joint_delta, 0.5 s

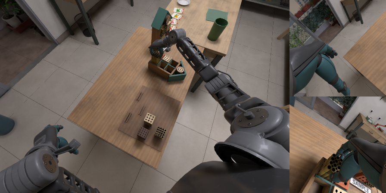R joints 19 43 2 71 55 -62 -27, 587 -549 136, 1 0 -100, 99 15 1, 49, tips 15 14 124, 24 78 125, 6 78 125, -10 42 56. L joints 15 -3 -19 136 -11 -115 12, 439 130 318, 0 0 -100, -100 0 0, 96, tips 15 12 123, 21 -106 124, 4 -106 125, -13 -107 122. Torso joints 413. Base. Camera 202 -43 794, 29 -30 -91, -71 -70 0

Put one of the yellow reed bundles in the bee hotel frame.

R505480491451500534472485t501515498i500492499m500493498r500499500 B500500500
